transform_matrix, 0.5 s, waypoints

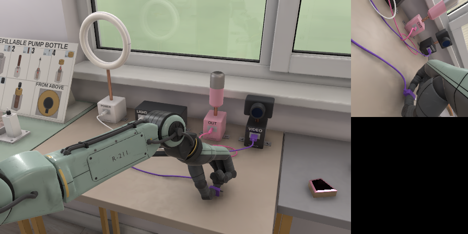R 524 245 5, 27 -26 -93, 70 71 0, 0, tips 22 42 129, 25 69 131, 8 52 89, -13 49 80. Base. Camera 313 -322 514, 17 88 -44, 98 -19 -1
matrix: -0.661 0.701 0.269 0.524 0.649 0.713 -0.264 0.245 -0.377 0.000 -0.926 0.005; gripper: 0.000; thumb: 0.022 0.042 0.129; index: 0.025 0.069 0.131; middle: 0.008 0.052 0.089; ring: -0.013 0.049 0.080
base: 0.000 0.000 0.000

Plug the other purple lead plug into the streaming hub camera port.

matrix: -0.661 0.701 0.269 0.524 0.649 0.713 -0.264 0.245 -0.377 0.000 -0.926 0.001; thumb: 0.023 0.045 0.127; index: 0.025 0.065 0.129; middle: 0.008 0.052 0.083; ring: -0.013 0.049 0.074
